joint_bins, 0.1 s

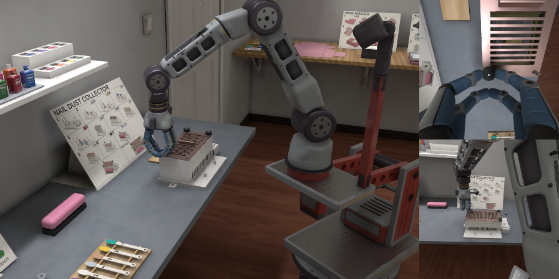R joints 23 25 99 1 56 -148, 820 -209 897, 0 1 -100, -57 82 1, 18, tips 19 -17 146, 18 17 146, -18 5 141, -18 -6 141. Torso joints 276. Base. Camera 1489 955 1530, -55 -73 -40, -80 60 0

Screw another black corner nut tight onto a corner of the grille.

129 129 127 128 128 171 6 128 128 128 128 129 128 128 129 129 128 127 129 128 128 128 128
